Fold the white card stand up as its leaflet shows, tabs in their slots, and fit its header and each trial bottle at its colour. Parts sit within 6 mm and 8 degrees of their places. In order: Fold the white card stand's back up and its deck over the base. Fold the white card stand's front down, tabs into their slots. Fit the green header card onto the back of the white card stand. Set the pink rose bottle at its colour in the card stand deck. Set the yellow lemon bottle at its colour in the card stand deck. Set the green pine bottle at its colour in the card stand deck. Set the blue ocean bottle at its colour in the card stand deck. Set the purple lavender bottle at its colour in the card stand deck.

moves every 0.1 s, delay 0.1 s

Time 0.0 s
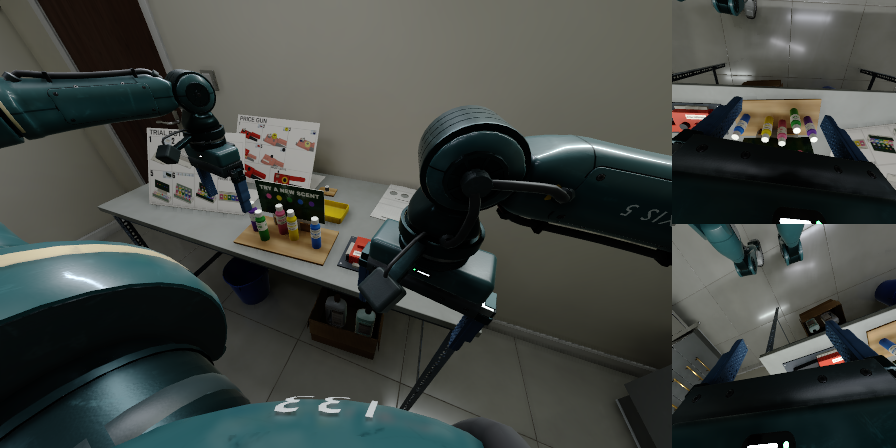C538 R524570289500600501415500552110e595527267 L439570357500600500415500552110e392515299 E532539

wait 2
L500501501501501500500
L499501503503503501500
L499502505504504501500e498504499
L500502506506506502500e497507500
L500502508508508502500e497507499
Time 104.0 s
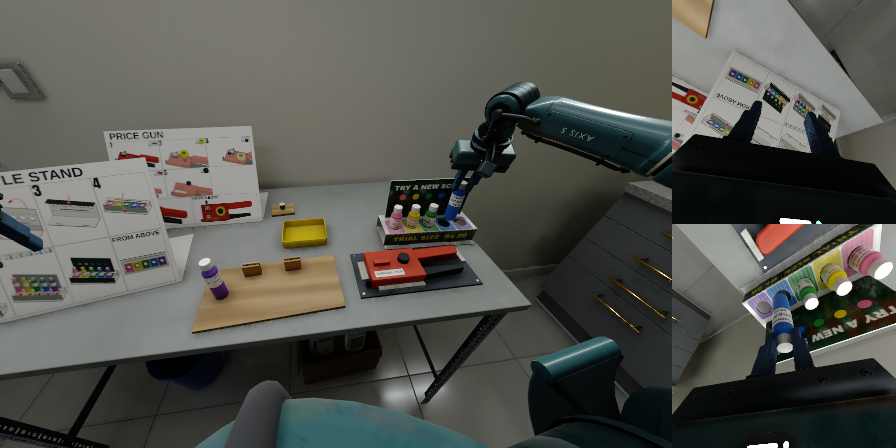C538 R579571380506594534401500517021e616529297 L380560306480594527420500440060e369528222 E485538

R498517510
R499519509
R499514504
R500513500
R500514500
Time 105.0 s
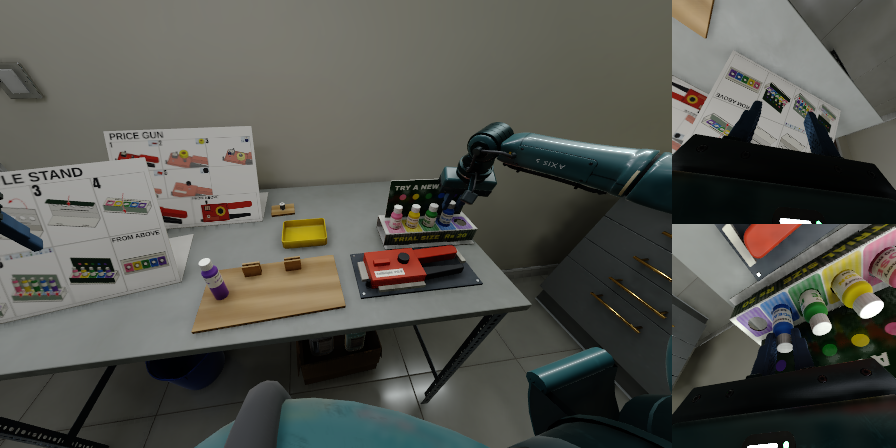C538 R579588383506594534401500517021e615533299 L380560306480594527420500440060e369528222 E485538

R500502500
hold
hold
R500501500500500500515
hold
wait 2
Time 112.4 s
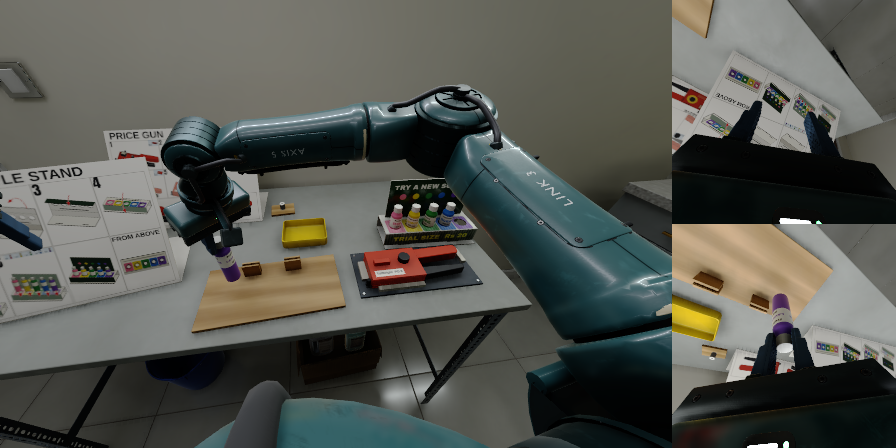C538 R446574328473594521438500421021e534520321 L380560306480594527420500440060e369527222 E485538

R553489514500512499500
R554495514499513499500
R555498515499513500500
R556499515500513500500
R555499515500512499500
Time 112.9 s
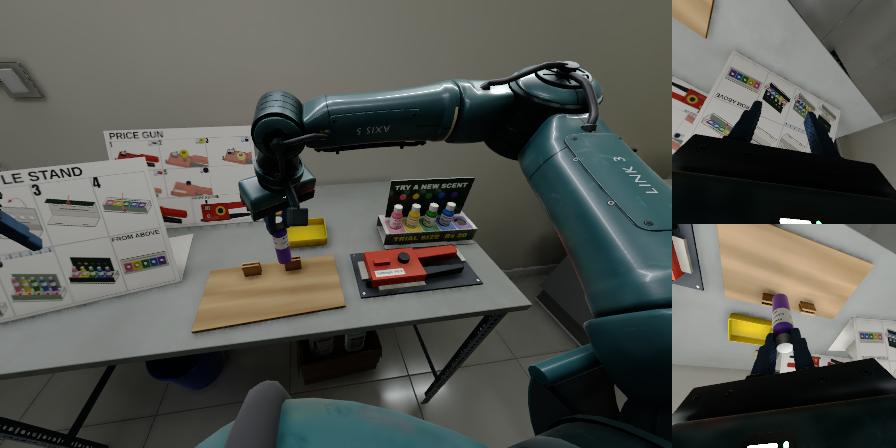C538 R474570336478594527422500438021e559515323 L380560306480594527420500440060e369527222 E485538

R555498515500512499500e546500490
R555498515500512500500e545501487
R556499514500513500500e545503485
R555499514500513500500
R555498515500513499500
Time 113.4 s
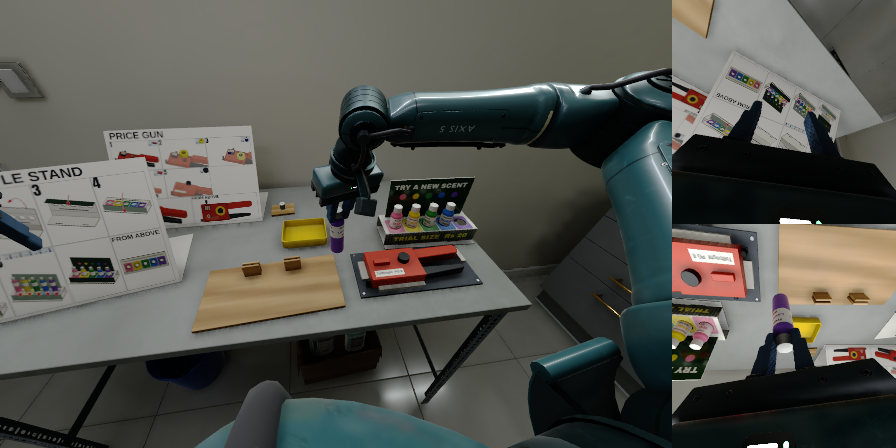C538 R503569345485594531410500457021e584516318 L380560306480594527420500440060e369528222 E485538

R555498515499512499500
R555498514500512500500
R556499514500513500500
R555498514500513500500e530509476
R555498515500512500500e526508476
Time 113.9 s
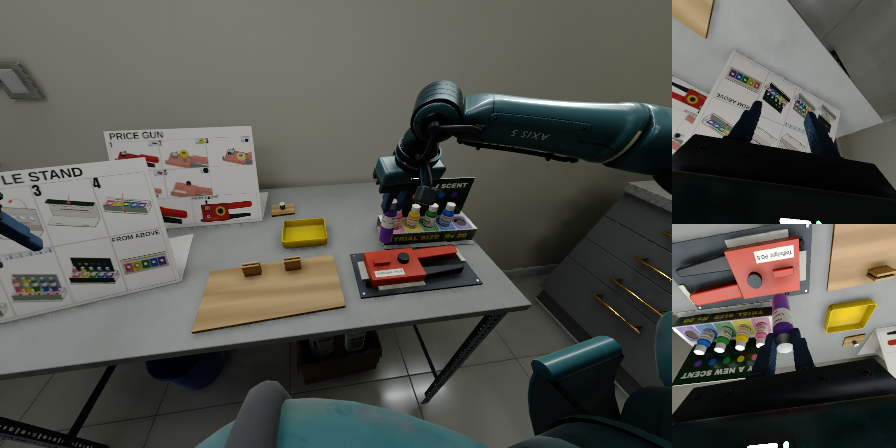C538 R532568353493594534402500479021e605522307 L380560306480594527420500440060e369528222 E485538

R555498515500512500500
R556499514500513499500
R556499514500513499500
R555498514500512500500
R555498515500513500500
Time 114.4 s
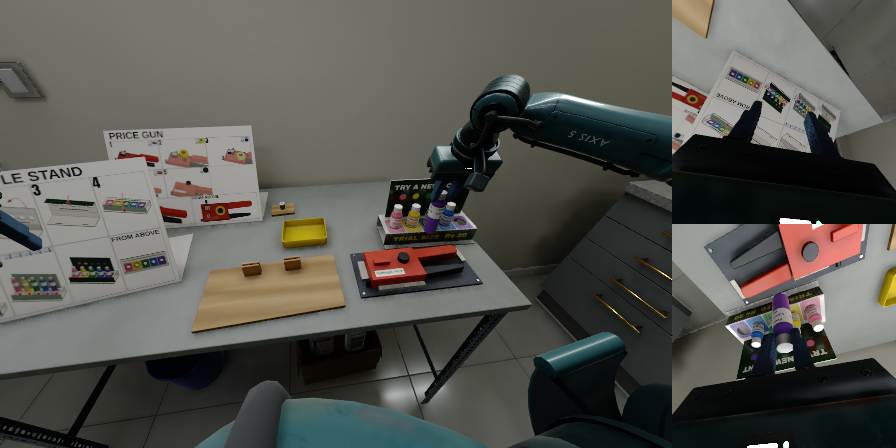C538 R562567361500594534400500502021e618528295 L380559306480594527420500440060e369527222 E485538

R554499515500513499500
R552500516500512499500
R543502519501510500500
R534504523501508500500e498497503
R521507528500505499500
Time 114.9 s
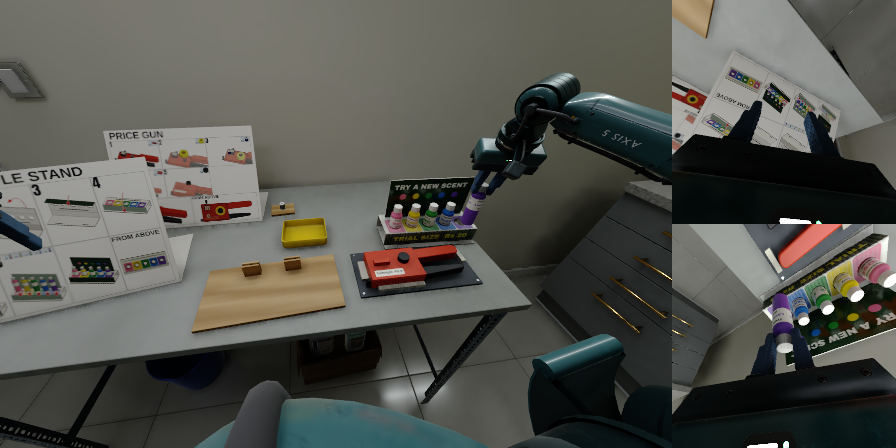C538 R586567370507594534402500521021e622532289 L380559306480594527420500440060e369527222 E485538

R511509531500503499500
R503508520
R500503507
hold
R499499500
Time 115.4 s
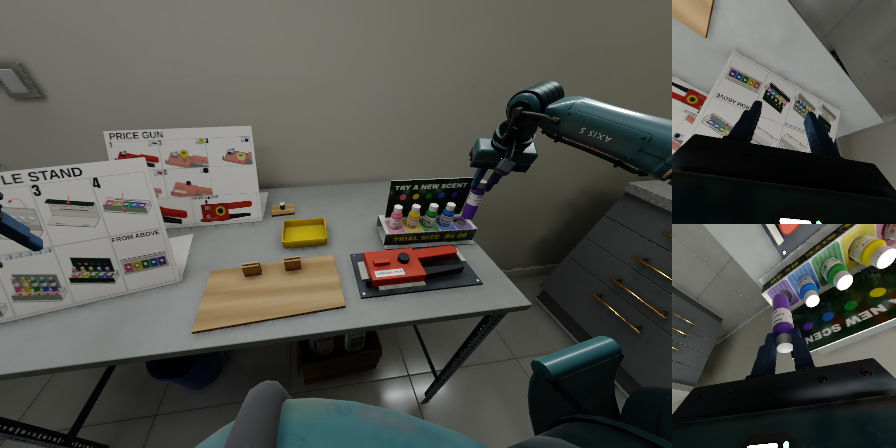C538 R592570381509594533404500526021e618530295 L380560306480594527420500440060e369528222 E485538

R499501502
R498508506
R497516509
R498517508
R499514504
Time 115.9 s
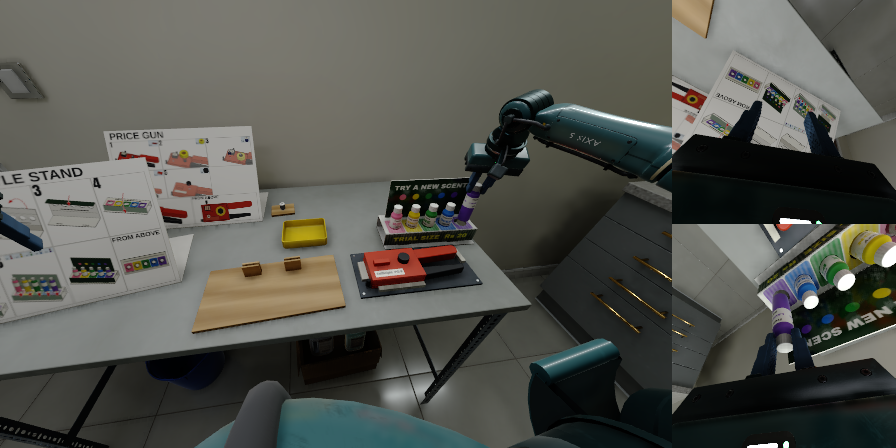C538 R591575384509594533403500526021e617531296 L380560306480594527420500440060e369527222 E485538

R500513500
R500515499
R500520500
R500524500
R501520500
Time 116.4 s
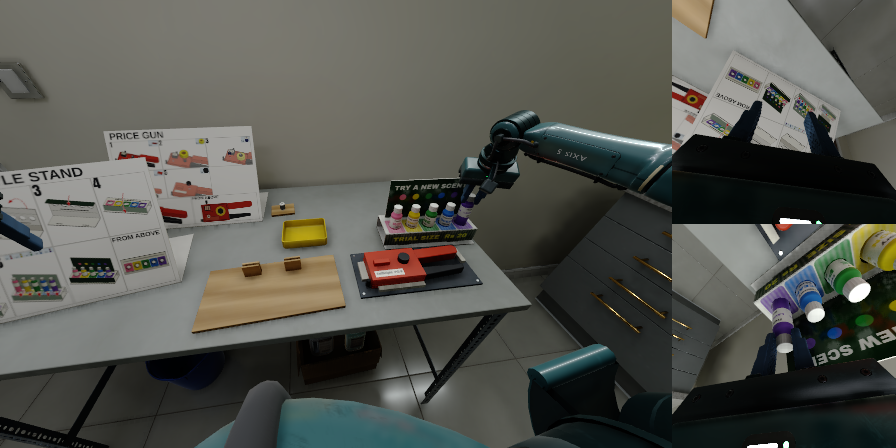C538 R591584384509594533403500526021e617533297 L380560306480594527420500440060e369527222 E485538

R501514499
R500507499
hold
hold
R500500501500500500515
hold
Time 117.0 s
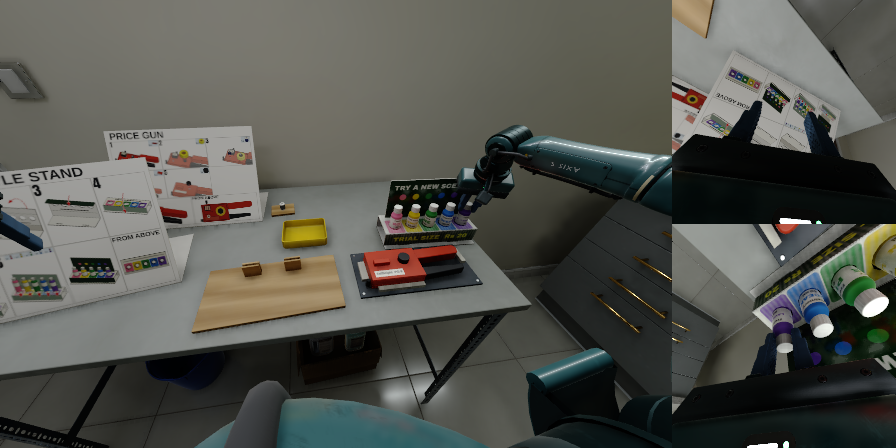C538 R591589384509594533403500526021e617534297 L380560306480594527420500440060e369528222 E485538

hold
hold
R500498499
R499486498
R497474497
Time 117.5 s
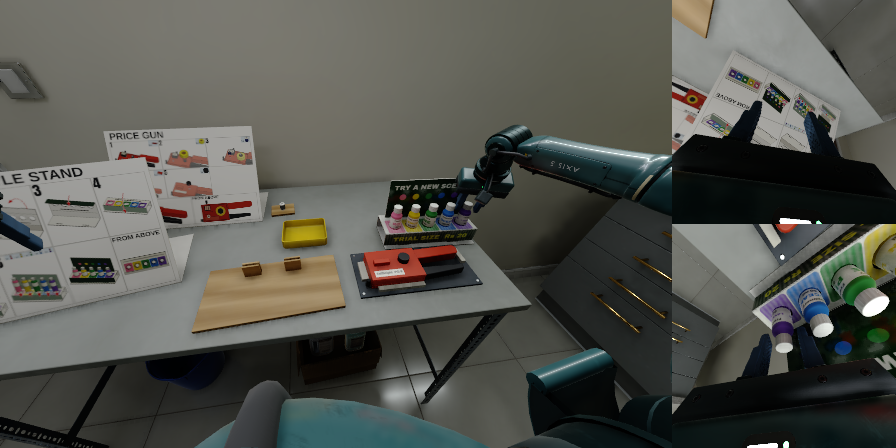C538 R591589384509594533403500526036e617534297 L380560306480594527420500440060e369527222 E485538

R488470491500497500500
R478473484500495500500e503491494
R468477477500493500500
R461479473500491500500
R458480471499490500500
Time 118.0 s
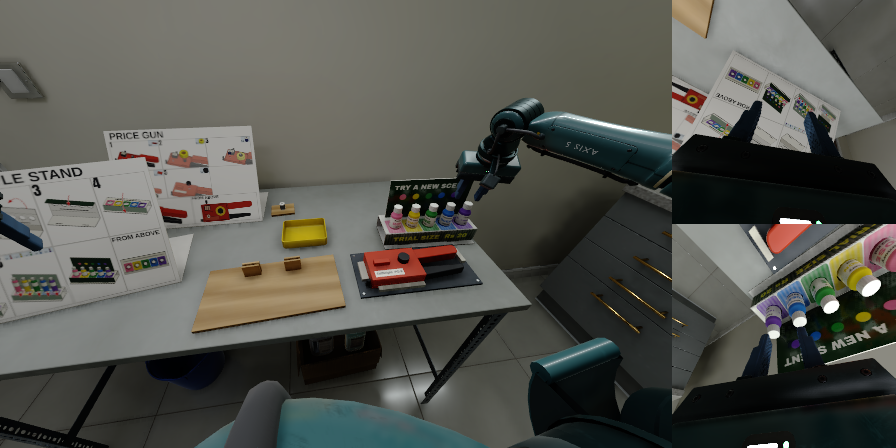C538 R583575378507594534402500520036e619531294 L380560306480594527420500440060e369527222 E485538

R458480472499491500500
R458481472500491500500
R457480471500490501500
R458480471499490501500e493488506
R458480471499490500500e490484508
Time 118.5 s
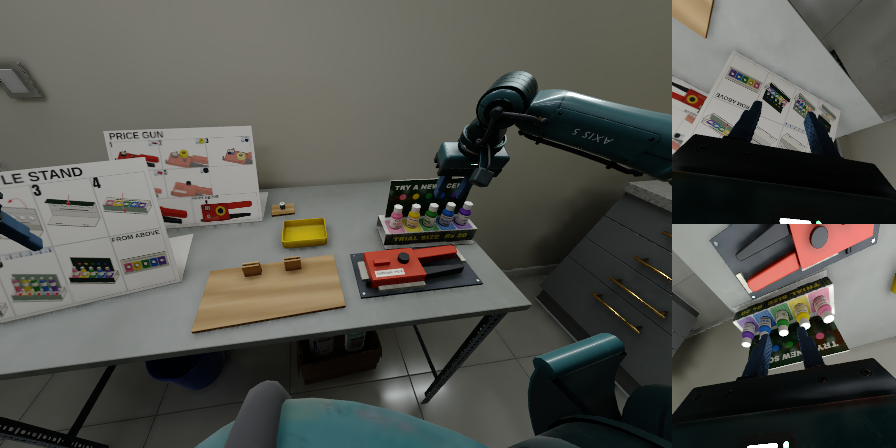C538 R561565362501594535400500503036e618528295 L380560306480594527420500440060e369527222 E485538

R458480472499490500500e488483510
R458480471499490500500
R458480471500490501500
R458480471500491501500
R458480471500491500500
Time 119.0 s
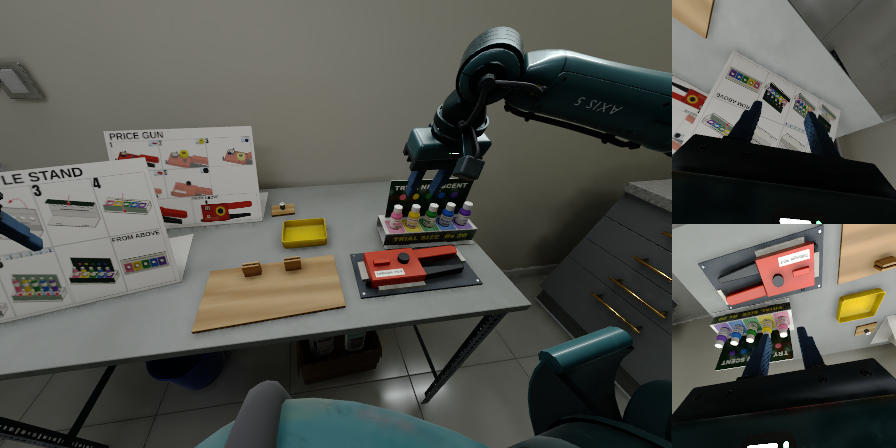C538 R539554346495594534401501484036e611520300 L380560306479594527420500440060e369527222 E485538

R460481473500491500500e477477511
R475488483499494500500
R491495494
R500500500
hold
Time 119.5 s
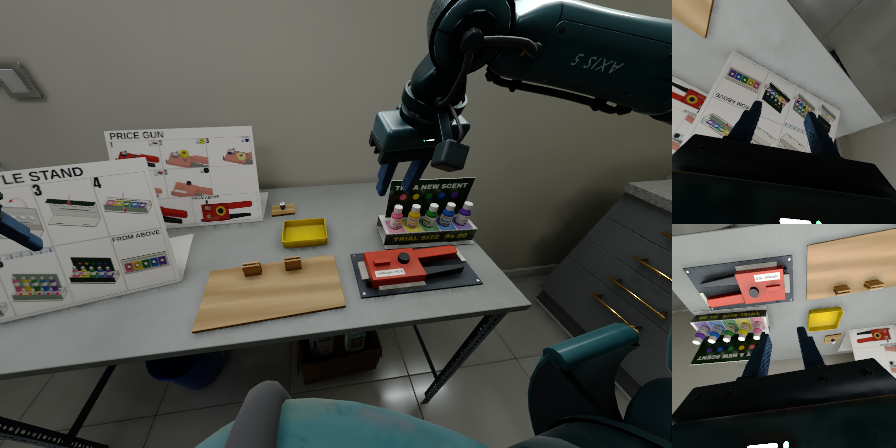C538 R524547335492594533404501473036e602511305 L380560306480594527420500440060e369527222 E485538

hold
hold
hold
hold
hold
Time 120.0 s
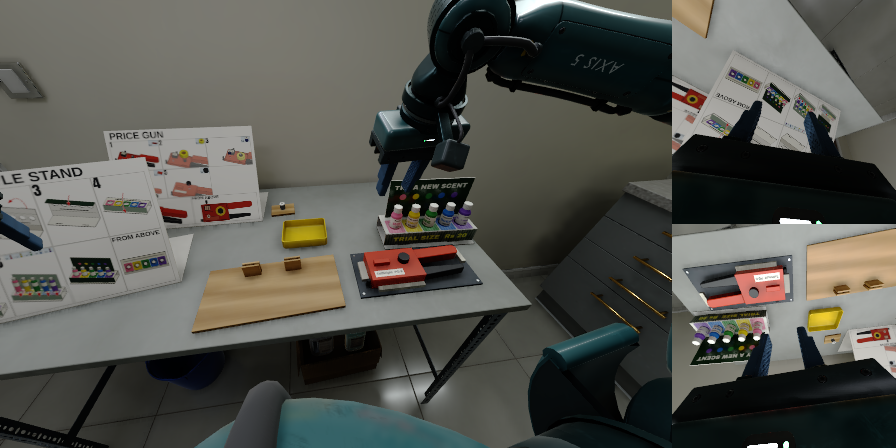C538 R524547335491594533404500473036e602511304 L380560306480594527420500440060e369527222 E485538

hold
hold
hold
hold
hold
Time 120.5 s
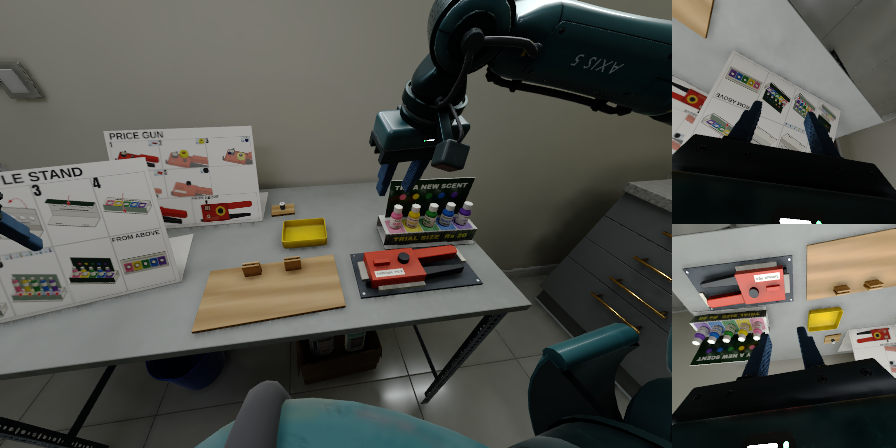C538 R524547335491594533404500473036e602511304 L380560306480594527420500440060e369527222 E485538

done
